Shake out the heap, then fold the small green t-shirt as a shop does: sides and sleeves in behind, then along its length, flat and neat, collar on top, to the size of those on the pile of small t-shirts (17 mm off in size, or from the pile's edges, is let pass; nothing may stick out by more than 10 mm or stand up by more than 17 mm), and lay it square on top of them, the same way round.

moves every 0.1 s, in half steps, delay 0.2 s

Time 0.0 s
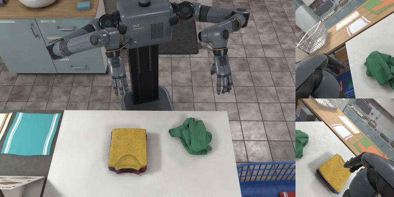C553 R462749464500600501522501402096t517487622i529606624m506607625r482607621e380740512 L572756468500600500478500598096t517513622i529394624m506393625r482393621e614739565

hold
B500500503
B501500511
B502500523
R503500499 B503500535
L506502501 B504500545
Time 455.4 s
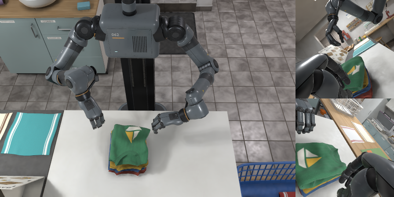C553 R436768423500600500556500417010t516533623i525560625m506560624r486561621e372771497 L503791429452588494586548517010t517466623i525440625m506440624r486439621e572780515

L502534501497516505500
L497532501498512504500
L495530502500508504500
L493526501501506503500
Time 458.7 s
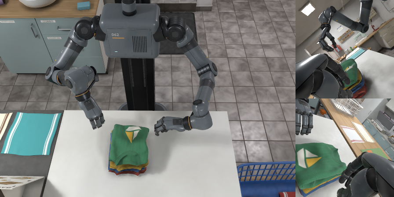C553 R436768423500600500556500417010t516533623i525560625m506560624r486561621e372771497 L507794428448586501586552499010t517466623i525440625m506440624r486439621e570780509

L503482495
L500494500501500498500
hold
hold
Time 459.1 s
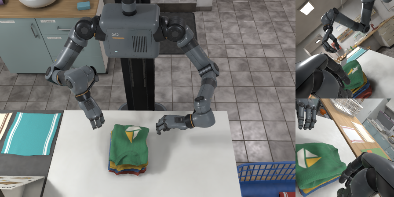C553 R436768423500600500556500417010t516533623i525560625m506560624r486561621e372771497 L508789426450587500587550499010t517466623i525440625m506440624r486439621e571777506

R499502502498496499500t500497500i500503500m500503500r500502500 Lt500503500i500497500m500497500r500498500
R499502502499494497500t500492500i501509500m500508500r499508500 L498502499501500503500t500509500i501492500m500491500r499492500
R499502502497492496500t500487500i501514500m500514500r499513500 L497502501t500514500i501487500m500486500r499487500
R499504502496492495500t500483500i502517500m500516500r499512500 L496502503500500504500t500517500i502483500m500484500r498483500
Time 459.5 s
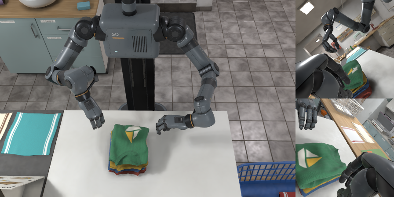C553 R435768423501600499558499418013t516532623i525561625m506561624r486562621e371771498 L508789426450587500587550499013t517468623i525438625m506439624r486438621e571777506

R500506504495490493500t500482500i502518500m500517500r499514500 L496502503t500518500i502482500m500483500r499487500
R500506504495488493500m500513500r499513500 L495502502500500504500m500488500r499488500
R500508504495486493500 L495502502500500504500
R500510504494486490500m500503500 L495502502500500504500
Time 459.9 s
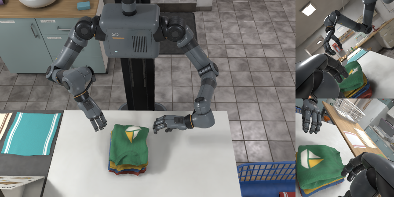C553 R436769424505600496563494423051t516513624i527581625m506580625r485578621e371773501 L508790426448585501585552499052t517487624i527419625m506419624r485421621e571778506

R499510506492484489500 L495502502500500504500
R499510506492482489500 L492504502499500506500
R501512507492482489500 L492504502501500507500
R501512507492482489500 L493502501501500507500
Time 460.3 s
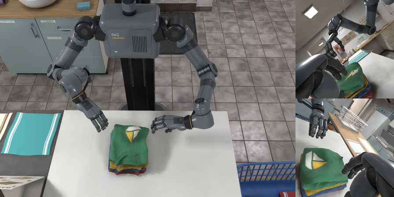C553 R436771425513599492571485431060t516509623i527585625m506585624r484585621e370775506 L506790427444583500583556499060t517492623i527415625m506415624r484415621e570779507

R498512508492482489500 L493502501499500506500
R500514509492482489500 L494504503499500506500
R500514509492482489500 L494504503501500507500
R500512509491482491500 L494504503502500505500
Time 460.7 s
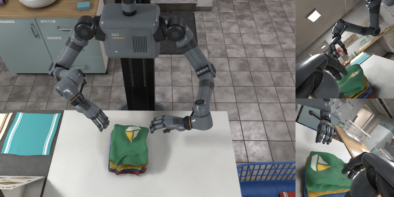C553 R436774426522597488578475442060t516509623i527585625m506585624r484585621e370778512 L504791427440580500580560499061t517492623i527415625m506415624r484415621e568780508

R501512507492482489500 L492504502500500504500
R502514510492480489500 L492502502499500506500
R500514509492480489500 L493502501501500507500
R502514510492484489500 L495504502501500507500
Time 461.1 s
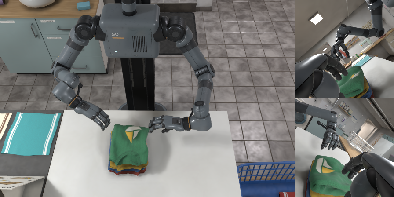C553 R436777428532594486583465455060t516509623i527585625m506585624r484585621e371780516 L503792428437577501577563499061t517492623i527415625m506415624r484415621e567782509

R502516510492492489500 L494504503499500506500
R503516511492502489500 L494502503499500506500
R510516512493510487500 L492502502501500507500
R511516513493514487500 L492504502502500505500
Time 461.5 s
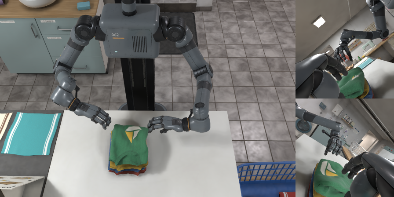C553 R437780430540590483583456465060t516509623i527585625m506585624r484585621e372782521 L501792428433574500574567499061t517492623i527415625m506415624r484415621e565783510

R515516515491516486500 L494504503500500504500
R518518514491516486500 L494504503499500506500
R521518516491516486500 L495504502501500507500
R524518515493516487500 L493504501501500507500
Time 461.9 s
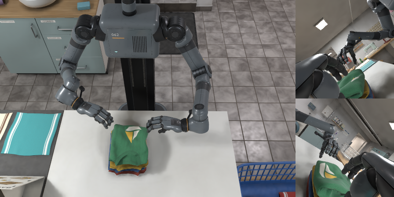C553 R439783432547584473574446460060t516509623i527585625m506585624r484585621e377787531 L499793429430571501571570499061t517492623i527415625m506415624r484415621e563784510

R524516515492516489500 L493502501
R522514514492514489500e542512549 L494502503500500504500
R520514513494512490500 L494502503500500504500
R519514510494512490500 L495502502500500504500
